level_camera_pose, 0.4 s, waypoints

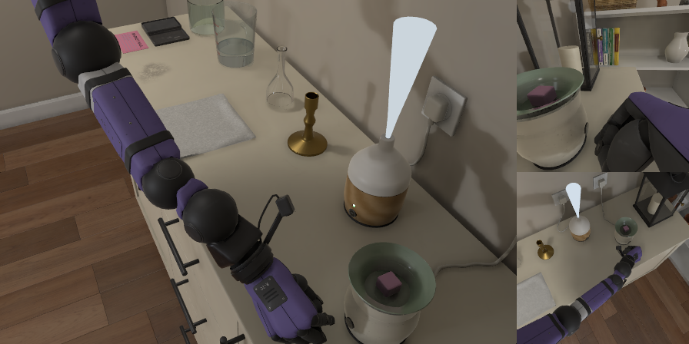R 106 631 371, 62 77 17, 27 0 -96, 0, tips 22 45 80, 18 50 119, 6 37 87, -9 31 78, -20 32 71. Camera 670, 0 67 74, 100 -1 0
R527658343562577517527500404000t500500500i500500500m500500500r500500500l500500500

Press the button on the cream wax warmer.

R527658338562577516526500403000i500499500
